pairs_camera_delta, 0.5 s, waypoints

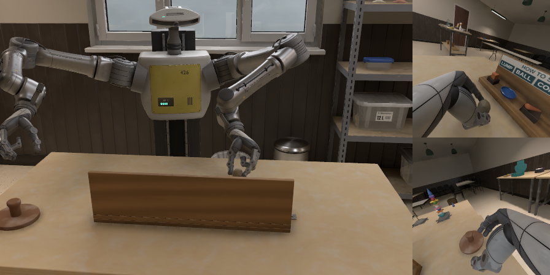R -533 40 1187, 52 82 -24, -71 26 -66, 55, tips 13 15 134, 26 86 135, 7 86 135, -11 44 71. L 99 104 1234, -32 86 -39, -90 -15 41, 16, tips 15 -26 135, 17 -70 136, 7 -47 78, -11 -43 70. Base. Camera 601, -1 -93 -36

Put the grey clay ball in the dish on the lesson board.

R: position x=+0 y=+0 z=+0 grip=+1 thumb thumb_x=+0 thumb_y=+1 thumb_z=+0 index index_x=+0 index_y=+0 index_z=+0 middle middle_x=+0 middle_y=+1 middle_z=+0 ring ring_x=+0 ring_y=+0 ring_z=-1 | L: position x=-1 y=+38 z=-110 rotation rx=-0.2 ry=+0.0 rz=+0.1 grip=-15 thumb thumb_x=+1 thumb_y=-4 thumb_z=-1 index index_x=+0 index_y=+4 index_z=-1 middle middle_x=+0 middle_y=+0 middle_z=+0 ring ring_x=+0 ring_y=+0 ring_z=+0 | base forward=+0 left=+0 turn_left=+0.0
